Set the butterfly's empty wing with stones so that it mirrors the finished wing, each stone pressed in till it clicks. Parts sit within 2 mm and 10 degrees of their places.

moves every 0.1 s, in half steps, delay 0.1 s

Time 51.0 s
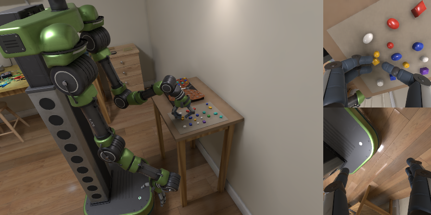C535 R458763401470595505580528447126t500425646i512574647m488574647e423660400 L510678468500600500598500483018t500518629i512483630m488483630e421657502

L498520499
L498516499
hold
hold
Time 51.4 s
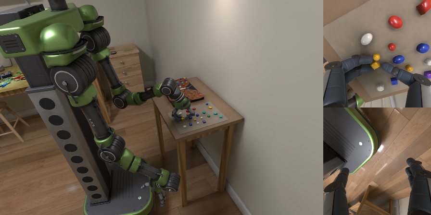C535 R458763401470595505580528447126t500425646i512574647m488574647e423660400 L510681468501600500598499483017t500517629i512483630m488483630e419658503

Lt500501501
Lt500497501i500504500m500504500
Li500505500m500505500
Lt500496501
Lt500500501i500501500m500501500
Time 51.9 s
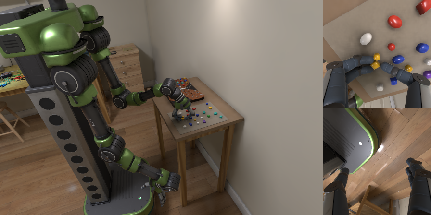C535 R458763401470595505580528447126t500425646i512574647m488574647e423660400 L511681468501600500598498483011t500515629i512487630m488487630e419658503

Lt500499499i500501499m500501499
hold
Lt500498499m500502499
Lt500498500i500501500
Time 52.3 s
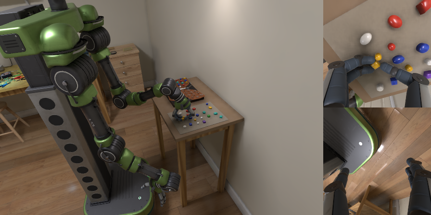C535 R458763401470595505580528447126t500425646i512574647m488574647e423660400 L511681468501600500598499483010t500515628i512487630m488487630e419658503

hold
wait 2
L495502502
hold
L495500502
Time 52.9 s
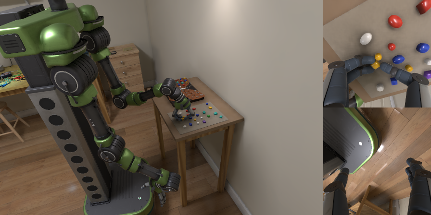C535 R458763401470595505580528447126t500425646i512574647m488574647e423660400 L510681468501600500598499482010t500514628i512487630m488487630e419658503

L497494501
L497488501
L499482502
L500478504500498500500
L508474515499494502500
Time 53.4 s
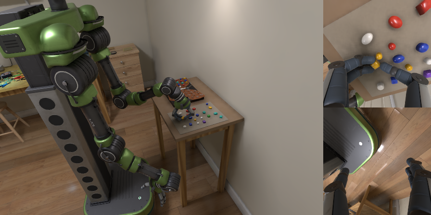C535 R458763401470595505580528447126t500425646i512574647m488574647e423660400 L510680468501600500598499482010t500514629i512487630m488487630e419658503

L519472532499488502500
L537478555501484503500
L549484575501478503500
L559484594501476503500
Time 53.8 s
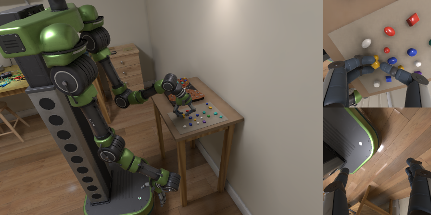C535 R458763401470595505580528447126t500425646i512574647m488574647e423660400 L513676473500600500599500488010t500514629i512487630m488487630e423657502

L569476606501474503500
L573466612501474503500
L575460616501474503500
L575468616501474503500
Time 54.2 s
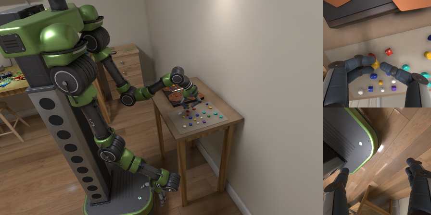C535 R458763401470595505580528447126t500425646i512574647m488574647e423660400 L524673489498600499600502502010t500514629i512487630m488487630e432654505

L573482615501474503500
L568496608501474503500
L561504599501474503500
L551508583499476502500
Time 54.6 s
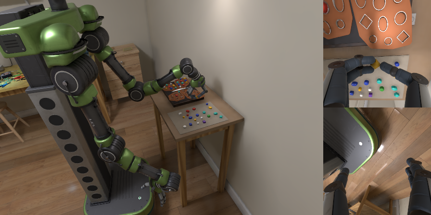C535 R458763401470595505580528447126t500425646i512574647m488574647e423660400 L537669508496600499598505517010t500514629i512487630m488487630e444649509

L540510566499478502500
L528508546499482502500
L518504530500488500500
L508502515
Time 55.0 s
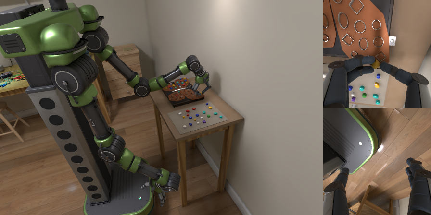C535 R458763401470595504580528447126t500425646i512574647m488574647e423660400 L545671520494600498595507530010t500514629i512487630m488487630e451645513

hold
L499500502
hold
hold
hold
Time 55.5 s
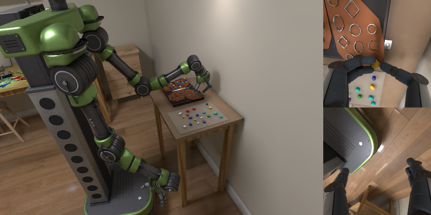C535 R458763401470595504580528447126t500425646i512574647m488574647e423660400 L546671522494600497594506532010t500514629i512487630m488487630e451645514

hold
hold
L498498499
L497498496
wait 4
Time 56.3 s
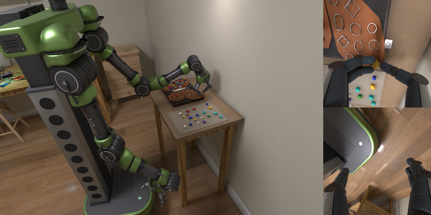C535 R458763401470595504580528447126t500425646i512574647m488574647e423660400 L546671521494600497594506532010t500514629i512487630m488487630e451645514

L499504502502498501500
L499510502501496503500
L499512502
L500512500
L498512499
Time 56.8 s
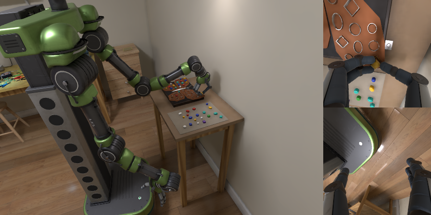C535 R458763401470595504580528447126t500425646i512574647m488574647e423660400 L546673521493600498594507534010t500514629i512487630m488487630e452644513

L498510499
hold
Lt500499500m500501500
L498500499i500501500
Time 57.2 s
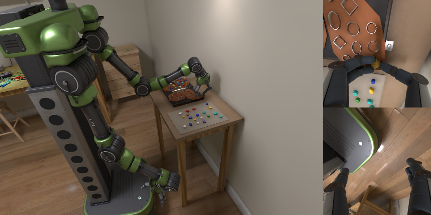C535 R458763401470595504580528447126t500425646i512574647m488574647e423660400 L546674521493600498594507534010t500514629i512487630m488488630e451645513

Lt500501500i500499500m500499500
Lt500502500i500498500m500497500
Lt500503500i500497500
Lm500497500
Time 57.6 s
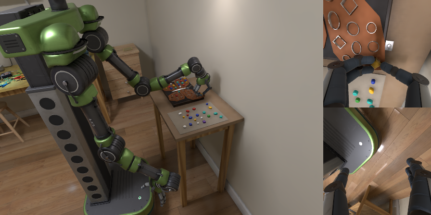C535 R458763401470595504580528447126t500425646i512574647m488574647e423660400 L546674521493600498594507534012t500516629i512486630m488486630e451645513

Lt500501500
hold
Li500498500
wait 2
L499486502499500502500i500500501
